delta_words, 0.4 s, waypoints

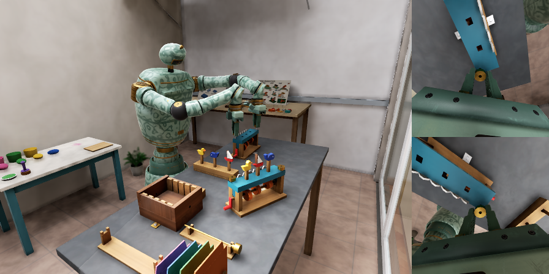R 142 361 1181, 0 100 1, 22 1 -98, 24. L 284 362 1327, 0 100 0, -36 0 93, 24. Base. Camera 503, -1 31 95, 100 4 0

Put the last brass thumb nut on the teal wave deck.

R down 9 away 1 close 24 L down 8 tipaway 0 close 24 B500500500
